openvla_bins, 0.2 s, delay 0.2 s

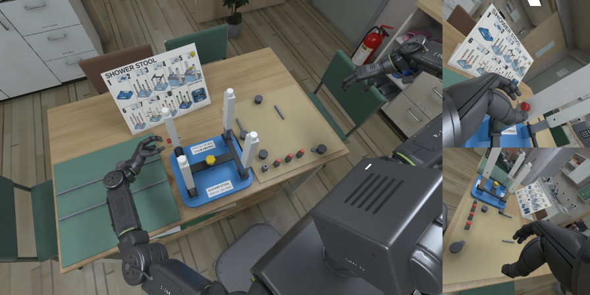R 500 -217 851, -1 47 88, -99 -14 6, 52, tips 12 7 104, 20 72 106, 5 72 105, -9 34 56, -18 32 50. L -228 -13 846, 93 -32 18, 36 74 -57, 31, tips 13 -17 105, 20 -61 106, 5 -61 105, -8 -34 51, -18 -33 47. Base. Camera 1683, 2 -47 -88

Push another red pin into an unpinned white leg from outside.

128 128 128 128 128 128 164 128 128 128 128 128 128 128 128 128 128 128 128 128 128 128 141 155 103 132 118 149 92 128 128 128 128 128 128 128 128 128 128 128 129 128 128 129 128 128 128
